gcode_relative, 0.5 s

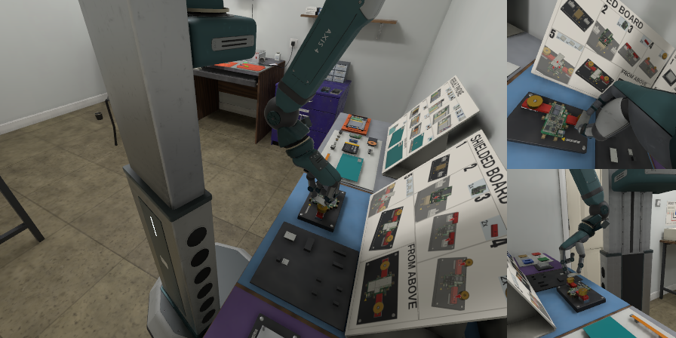R 153 -327 75, 17 -2 -98, -2 -100 1, 13, tips 15 26 125, 15 65 126, 7 43 66. Base. Camera -304 -520 483, 59 56 -58, 71 -71 4

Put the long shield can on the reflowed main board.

G91 G1 X0.0 Y0.0 Z0.0 A0.0 B0.0 C0.0 S0.0
M100 (base) -53.7 -5.5 12.0
